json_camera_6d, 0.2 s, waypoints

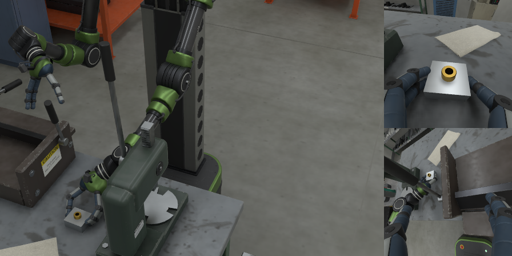R -489 -86 1769, 12 99 0, -84 10 53, 126, tips 0 -75 146, 12 74 147, -12 74 147. L -358 281 1685, -35 89 -28, -91 -26 32, 60, tips 0 39 145, 12 -38 147, -12 -39 147. Camera 1320, -1 -77 -64
{"right": {"position": [-0.489, -0.086, 1.769], "rotation": [-0.524, 0.063, -0.849, -0.843, 0.101, 0.528], "gripper": 0.126, "thumb": [0.000, -0.075, 0.146], "index": [0.012, 0.074, 0.147], "middle": [-0.012, 0.074, 0.147]}, "left": {"position": [-0.358, 0.281, 1.685], "rotation": [-0.212, -0.368, -0.905, -0.911, -0.261, 0.319], "gripper": 0.060, "thumb": [0.000, 0.039, 0.145], "index": [0.012, -0.038, 0.147], "middle": [-0.012, -0.039, 0.147]}}

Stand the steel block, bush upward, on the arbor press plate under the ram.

{"right": {"position": [-0.489, -0.086, 1.768], "rotation": [-0.524, 0.062, -0.850, -0.844, 0.100, 0.528], "gripper": 0.126, "thumb": [0.000, -0.075, 0.146], "index": [0.012, 0.074, 0.147], "middle": [-0.012, 0.074, 0.147]}, "left": {"position": [-0.356, 0.275, 1.680], "rotation": [-0.215, -0.367, -0.905, -0.908, -0.267, 0.324], "gripper": 0.046, "thumb": [0.000, 0.013, 0.139], "index": [0.012, -0.016, 0.143], "middle": [-0.012, -0.017, 0.143]}}
